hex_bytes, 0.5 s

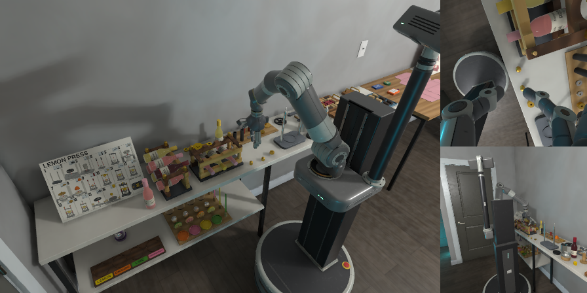R 171 920 1212, -1 100 3, -16 -3 99, 33, tips 0 -29 176, 30 125 157, 0 27 178, -30 124 157. Base. Camera 1906, -1 62 79, 100 1 0

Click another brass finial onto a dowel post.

4A99DFA727FB820411C97800800800800800800800800800800800800800800800
